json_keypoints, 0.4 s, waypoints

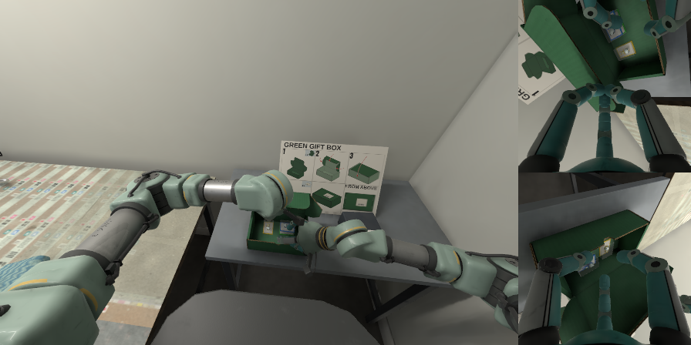R 449 -57 100, 40 54 -74, 44 60 67, 42, tips 0 -28 146, 25 15 147, -25 15 147. L 494 10 203, 55 -1 -84, -84 2 -55, 0, tips 0 8 146, 7 -3 147, -6 -3 147. Base. Head 6 41. Camera 108 7 682, 75 8 -66, 10 -99 0
{"right": {"points": [400.8, -121.6, 189.3, 435.0, -75.2, 79.6, 462.2, -38.3, 121.0], "thumb": [0.0, -28.3, 146.5], "index": [25.2, 14.6, 146.7], "middle": [-25.3, 14.7, 146.8]}, "left": {"points": [428.8, 11.5, 303.2, 485.9, 10.2, 197.3, 502.7, 9.8, 208.2], "thumb": [0.0, 8.4, 146.3], "index": [7.2, -3.2, 146.6], "middle": [-5.7, -3.2, 146.7]}, "base": [0.0, 0.0, 0.000], "head": [0.100, 0.720]}

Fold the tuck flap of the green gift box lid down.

{"right": {"points": [401.6, -121.9, 204.4, 433.8, -78.1, 91.9, 464.7, -36.5, 138.6], "thumb": [0.0, -40.3, 148.5], "index": [25.2, 15.0, 146.6], "middle": [-25.5, 14.7, 146.7]}, "left": {"points": [452.0, 11.4, 358.6, 497.6, 10.1, 247.2, 515.4, 9.8, 256.3], "thumb": [0.0, 4.5, 144.8], "index": [2.1, -0.8, 143.8], "middle": [-0.6, -0.3, 144.3]}, "base": [0.1, 0.0, 0.000]}
